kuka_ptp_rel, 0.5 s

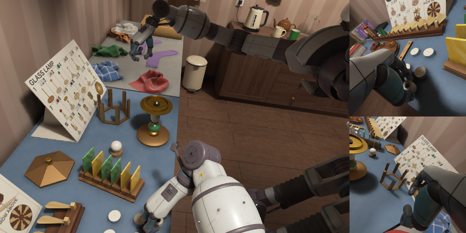R joints 82 62 -37 81 94 -76 -35, 775 -491 967, -4 3 -100, 71 70 0, 16, tips 24 33 134, 25 83 136, 9 54 93. L joints 73 49 -66 127 25 -113 110, 594 218 788, -1 0 -100, -66 -75 0, 23, tips 22 -35 153, 34 -78 154, 9 -77 154. Torso joints 409. Base. Camera 618 588 1481, -4 -79 -61, -99 -6 14

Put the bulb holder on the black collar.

R: PTP_REL {A1 0.11, A2 0.02, A3 0.04, A4 0.00, A5 0.03, A6 -0.07, A7 0.01}
R: GRIP(15.8)
L: PTP_REL {A1 4.20, A2 -0.45, A3 -1.48, A4 1.15, A5 3.45, A6 -2.46, A7 1.68}
L: GRIP(7.6)
SET_torso({t1 -1.0})
